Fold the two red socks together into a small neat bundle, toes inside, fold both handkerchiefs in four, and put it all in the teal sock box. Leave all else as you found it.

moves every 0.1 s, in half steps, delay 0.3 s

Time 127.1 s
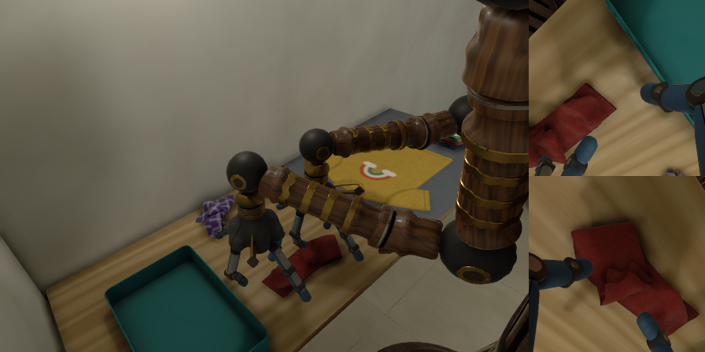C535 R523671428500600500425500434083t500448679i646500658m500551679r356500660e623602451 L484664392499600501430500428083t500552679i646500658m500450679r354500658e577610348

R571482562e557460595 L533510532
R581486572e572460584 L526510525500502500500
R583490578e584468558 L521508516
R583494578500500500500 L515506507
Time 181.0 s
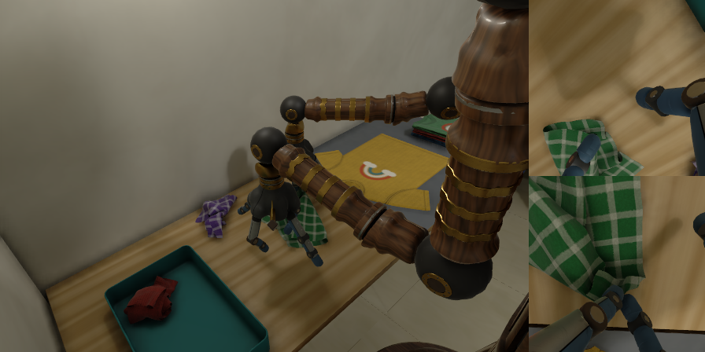C535 R513677491500600500498500600000t500497680i615500677m502514680r377500675e612594461 L494664416500600499427500432066t500543678i642500661m500457678r357500660e566612343

R510500507500438500500 L497500531501512499500r497500497
R508502506499440499500e502486526 L496498534501514499500
R508502506499440499500e504484527 L495498535500514500500
R510502507500440500500e505486523 L495498535501516501500r497500497
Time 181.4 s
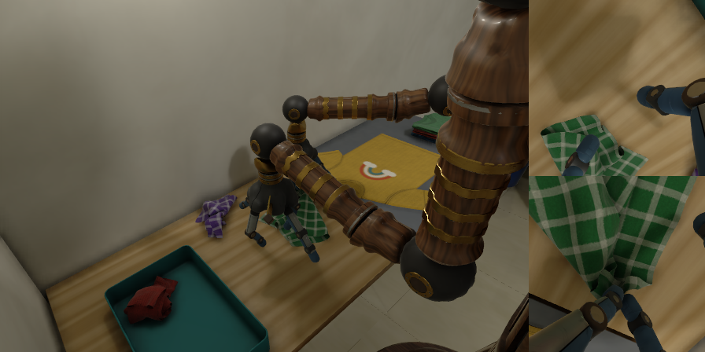C535 R514677492500600501453499588000t500497680i615500677m503514680r377500675e614593464 L493664422500600499423499436069t500544679i646500658m500456679r357500660e560612342

R510502507500440500500e505486520 L496498537503516500500
R510504504500438500500e502486520 L496498537501516499500
R510502507500438500500 L495500538501516499500r497500497
R508502506500438500500 L493502542503520500500
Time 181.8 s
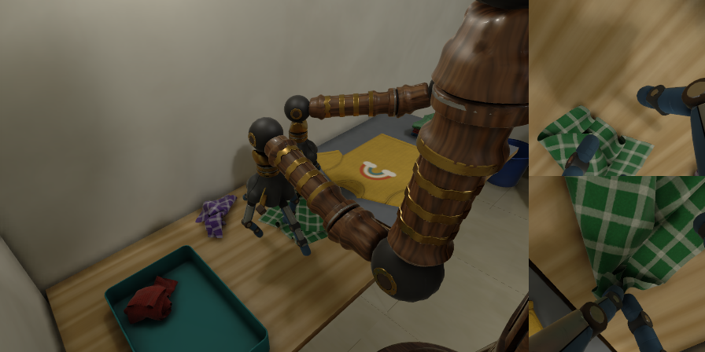C535 R516678494500600500419500558000t500497680i615500677m503514680r377500675e616590469 L492665430499600499416499446069t500544679i646500657m500456679r359500662e548612343

R510504504500440500500 L493504548503526500500r497500497
R510504504500440500500 L493504551501528499500r497500497
R510504507500438500500 L493504554501530499500r494500494e419476528
R510506507499438499500 L493506554501532499500
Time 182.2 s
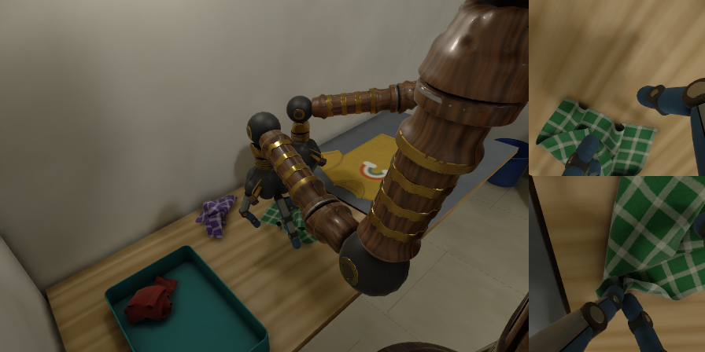C535 R517679495500600500401500515000t500498680i615500677m504514680r377500675e618588473 L490665439500600499409499458069t500544679i646500657m500456679r360500663e535611345

R510506507499440499500e498480524 L493506554503530500500
R508504506500442500500e500480523 L495506552503528500500
R510502504500446500500e501484518 L495504547503528500500
R508500503500460500500e498488513 L496502534503522500500
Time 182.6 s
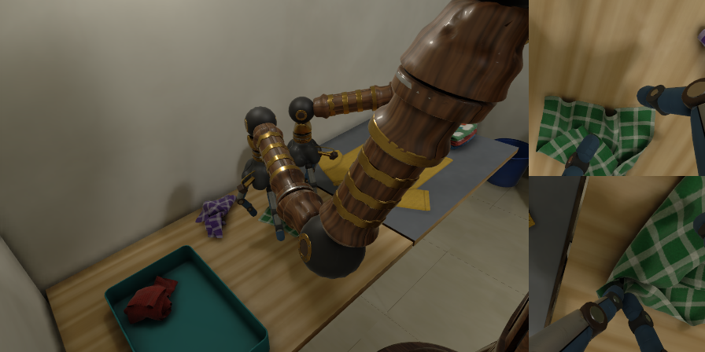C535 R519681497500600500405500469000t500498680i615500677m505514680r377500675e619586477 L489667451500600499402500480069t500544679i646500657m500456679r360500663e519606351

R506500500500474500500e496492507 L500502520501512499500
L501500507
L500498500501502501500
R501498499500500500500
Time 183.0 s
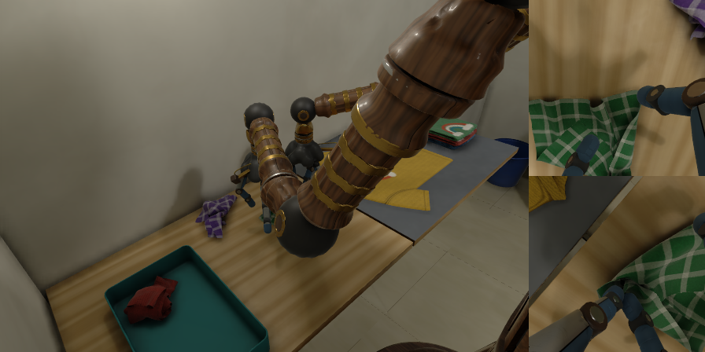C535 R521682498500600500422500438000t500498680i615500677m505514680r377500675e620583481 L487668460500600499400500498069t500544679i646500657m500456679r360500663e510601358

L501498499
hold
hold
hold
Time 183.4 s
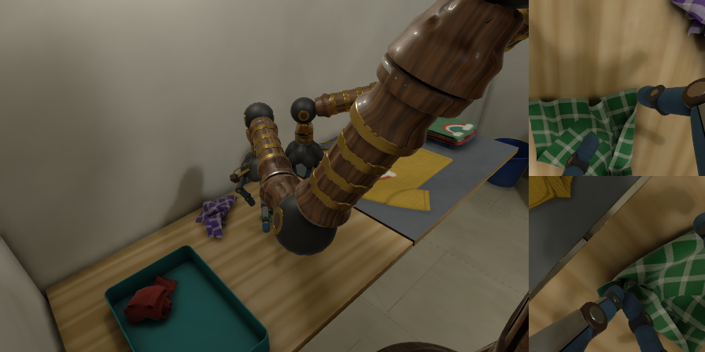C535 R521682498500600500424500435000t500498680i615500677m505514680r377500675e620583481 L487668461500600500400500500069t500544679i646500657m500456679r360500663e509600359

L501512507500512500500t500498500m500502500
L501528516500526500500t500496500m500505500
L501546524500538500500t500496500
L501560530501546499500t500496500m500505500
L502566526501540499500t500496500m500505500
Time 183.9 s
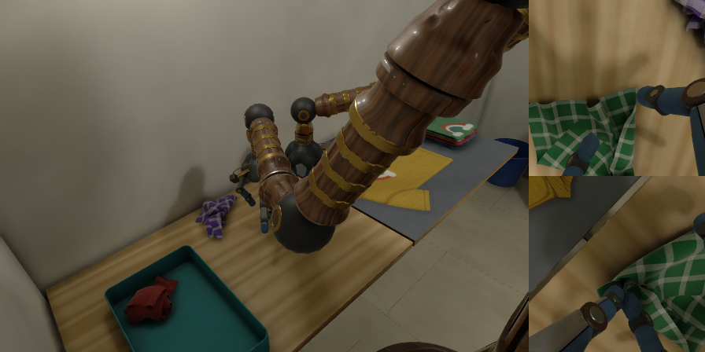C535 R521682498500600500424500435000t500498680i615500677m505514680r377500675e620583481 L487670462500600500400500506067t500543679i646500657m500456679r360500663e508600359

L502562517501528501500t500496500m500505500
L501550507501514501500t500496500m500505500
L501534499503504500500t500496500m500505500
L503516497t500496500m500505500
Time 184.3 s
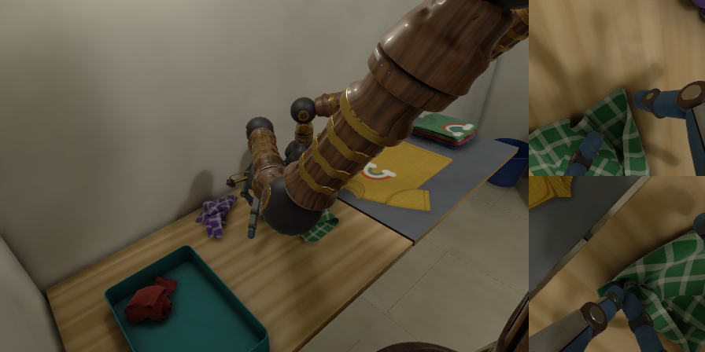C535 R521682499500600500424500435000t500498680i615500677m505514680r377500675e620583481 L487684468500600499406501535056t500538679i646500657m500463679r360500663e504596366

Lt500496500m500505500
Lt500496500m500499500
Lt500496500
Lt500496500
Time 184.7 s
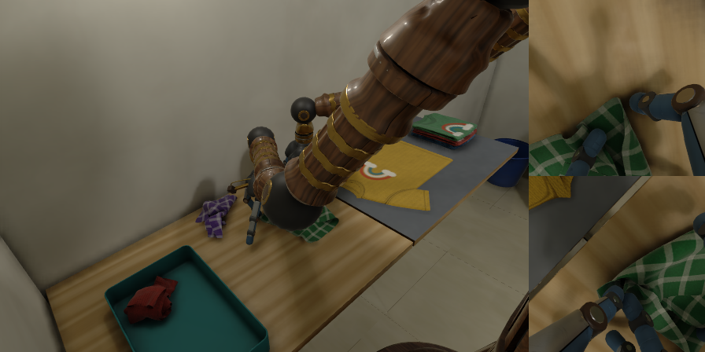C535 R521682498500600500424500435000t500498680i615500677m505514680r377500675e620583481 L487690469500600500408500539044t500533679i646500657m500469678r360500663e504595368

Lt500496500
Lt500496500m500498501
Lt500496500
Lt500496500
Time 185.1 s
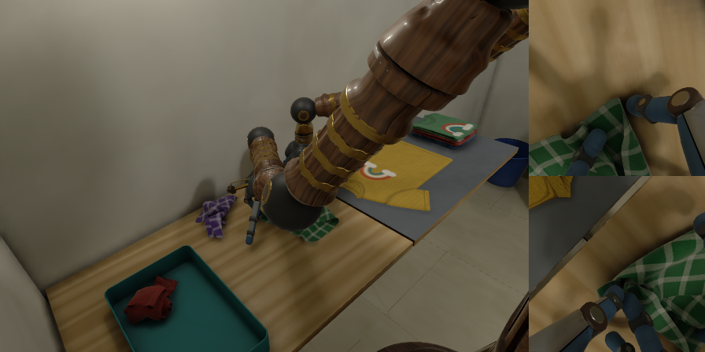C535 R521682498500600500424500435000t500498680i615500677m505514680r377500675e620583481 L487690469500600500408500538040t500528679i646500657m500468678r360500663e505595368

Lt500496500
Lt500496500
L503500497t500496500
Lt500496500
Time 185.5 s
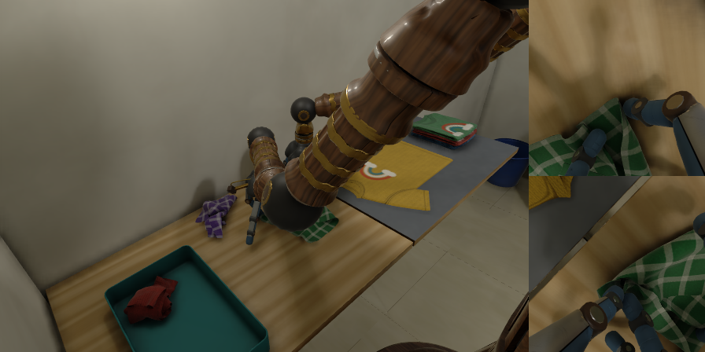C535 R521682498500600500424500435000t500498680i615500677m505514680r377500675e620583481 L487690469500600500408500538036t500523679i646500657m500468678r360500663e505595368

Lt500496500
Lt500496500
Lt500496500
Lt500496500
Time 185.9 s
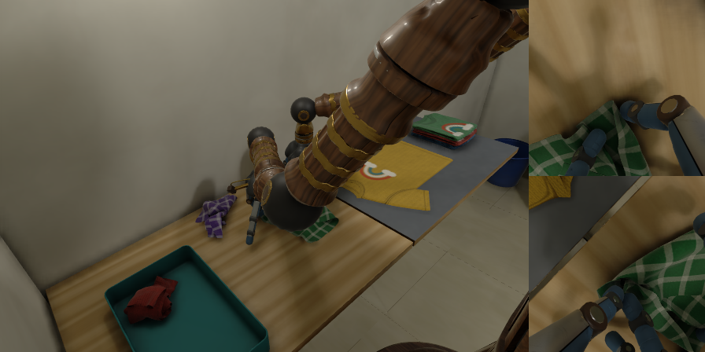C535 R521682498500600500424500435000t500498680i615500677m505514680r377500675e620583481 L487690469500600500408500538031t500518679i646500657m500468678r360500663e505595368

Lt500496500
Lt500496500
Lt500496500
Lt500495500
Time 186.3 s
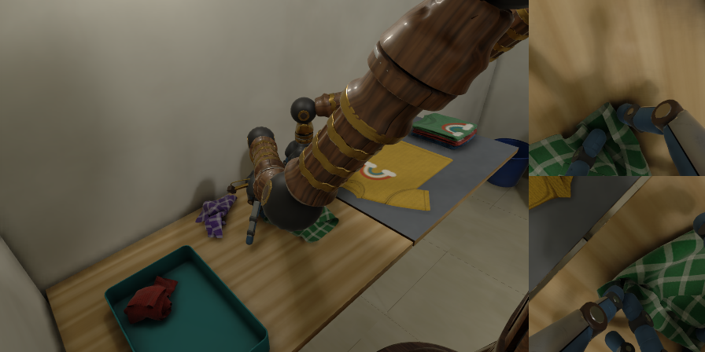C535 R521682498500600500424500435000t500498680i615500677m505514680r377500675e620583481 L487690469500600500408500538026t500513679i646500657m500468678r360500663e505595368

Lt500495500
Lt500495500
Lt500495501
Lt500489495i497500502m500514494r495500496
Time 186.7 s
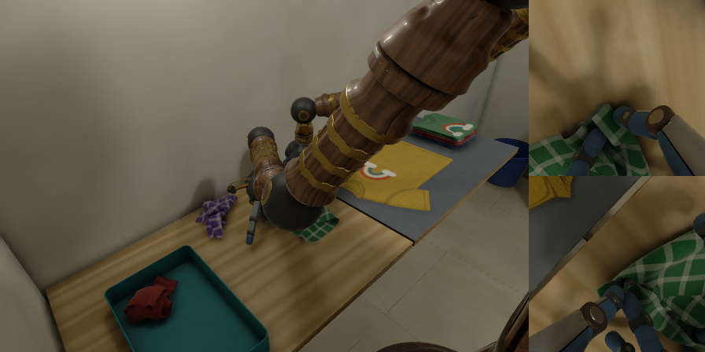C535 R521682498500600500424500435000t500498680i615500677m505514680r377500675e620583481 L487690469500600500408500538020t500508679i646500657m500468678r360500663e505595368

Lt500480485i493500506m500531484r499500499
L503498497t500473476i492500506m500542472r503500503
Lt500478481i492500506m500534477r507500506
Li492500506r507500505
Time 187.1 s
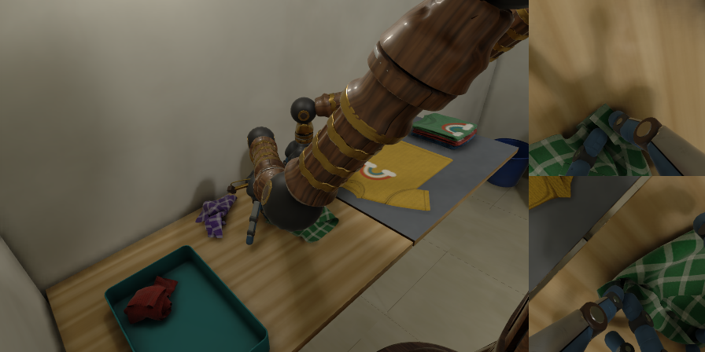C535 R521682498500600500424500435000t500498680i615500677m505514680r377500675e620583481 L487690469500600500408500538003t500497676i644500659m500475676r359500662e505595368

Li492500505r507500505
Li492500505
Li492500505
Li492500505r499500499
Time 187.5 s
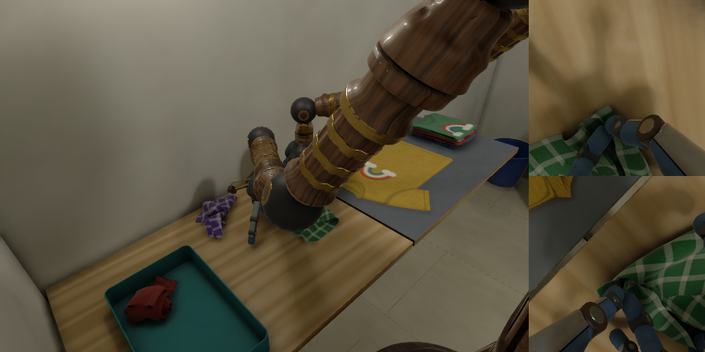C535 R521682498500600500424500435000t500498680i615500677m505514680r377500675e620583481 L487690469500600500408500538000t500496674i634500666m500479674r368500669e505596368

Li492500504
Li492500504
Li493500504
L502496496
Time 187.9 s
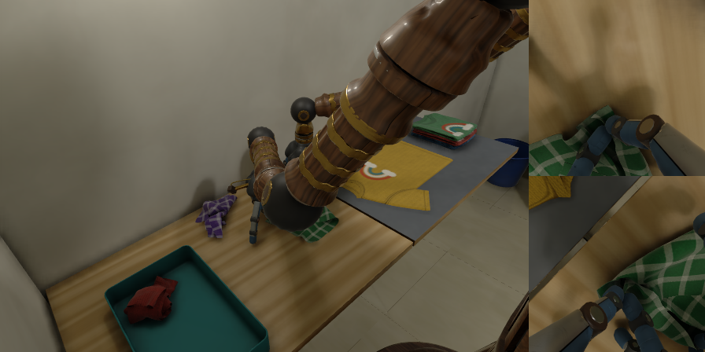C535 R521682498500600500424500435000t500498680i615500677m505514680r377500675e620583481 L487690469500600500408500538000t500496674i625500672m500479674r374500673e505595368

Li497500502
hold
hold
L501496499
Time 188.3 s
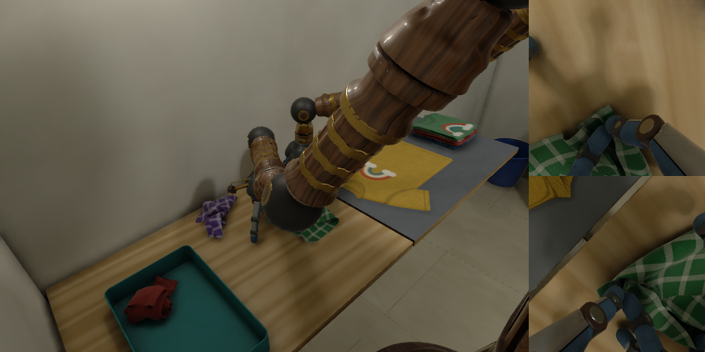C535 R521682498500600500424500435000t500498680i615500677m505514680r377500675e620583481 L487690469500600500408500538000t500496674i617500677m500479674r376500674e505596368

L501494499
L501488499
L501484499
L501474499
L500468497
L500472497
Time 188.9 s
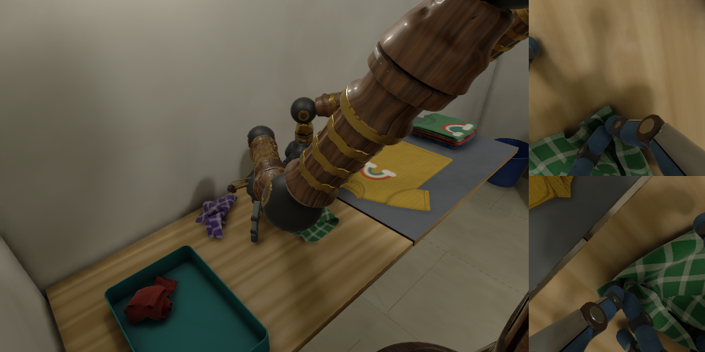C535 R521682498500600500424500435000t500498680i615500677m505514680r377500675e620583481 L487688469500600500408500538000t500496674i616500677m500479674r376500674e505596368

L501482499
L501490499
hold
hold
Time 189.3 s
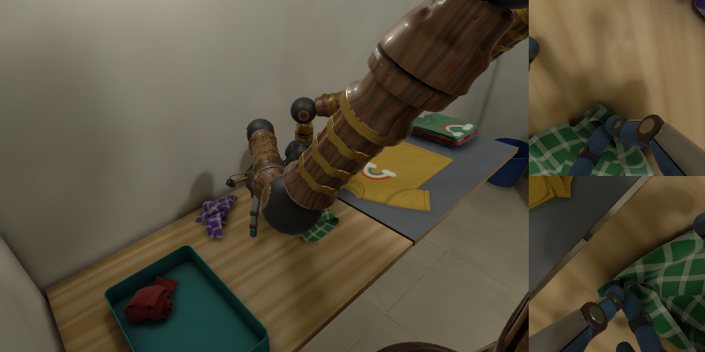C535 R521682498500600500424500435000t500498680i615500677m505514680r377500675e620583481 L487683469500600500408500538000t500496674i616500677m500479674r376500674e504596366

hold
hold
R503486497501500501500 L503486497501500501500
R502470496503500503500 L502470496503500503500
R503448494504500504500 L502448493504500504500
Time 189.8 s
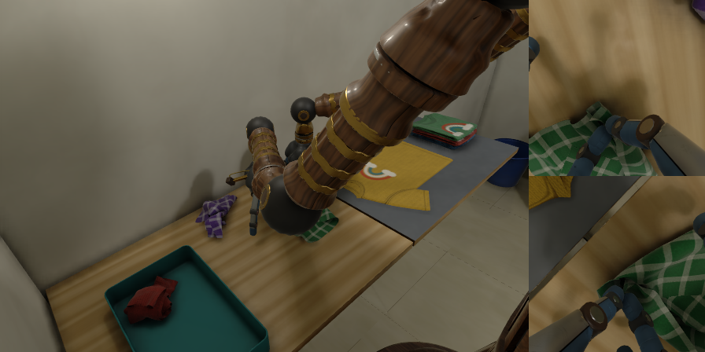C535 R521682498500600500424500435000t500498680i615500677m505514680r377500675e620583481 L487682469500600500408500538000t500496674i616500677m500479674r376500674e504596366

R506428492506500506500 L503430492506502506500
R507416490510502507500e531492518 L504416490507502507500r495500497e493502476
R506410489511502509500 L502408490510502507500
R506404489511500509500 L500404489513502510500
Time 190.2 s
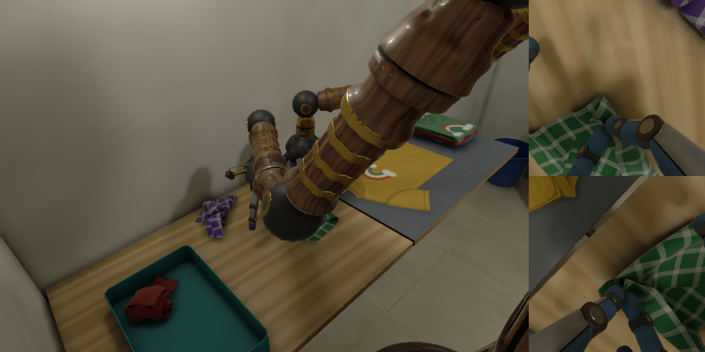C535 R521674498498600503424500435000t500498680i615500677m505514680r377500675e624583482 L487674468498600503408497539000t500496674i616500677m500479674r376500674e504597363

R505402487513500510500 L500402486514502512500
R506402486514502512500 L502400484515502513500
R507402485517502514500e524492513 L500402483517502514500
R507408482519502515500e525492512 L502410482517502517500
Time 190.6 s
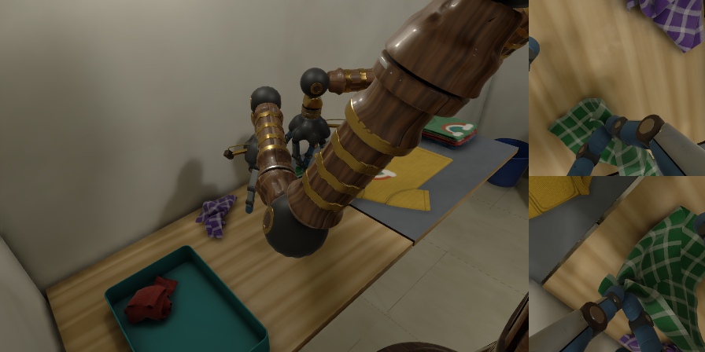C535 R522654496490599511423500436000t500498680i615500677m505514680r377500675e632582485 L487654467491599512409487539000t500496674i616500677m500479674r371500671e505599356

R509420480521502516500e523498506 L502420482518502519500
R506442483517502514500e517500500 L503442483515502513500
R506466489511502509500 L502466487511502509500
R502484493 L500486494506500506500
